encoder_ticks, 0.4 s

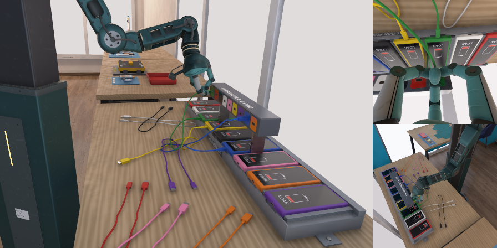R joints 55 20 86 -32 -103 -52, 309 -425 145, 26 -40 -88, 96 0 28, 17, tips 0 -11 137, 15 9 138, 18 -10 119. Torso joints 824. Base. Camera -693 -624 412, 90 25 -36, 28 -96 4
2669,2273,3029,1683,873,1458,17,0,-11,137,15,9,138,18,-10,119,824,0,0,2048

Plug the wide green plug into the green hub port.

2669,2292,3005,1684,881,1463,16,0,10,117,-16,-9,107,19,-11,117,824,0,0,2048
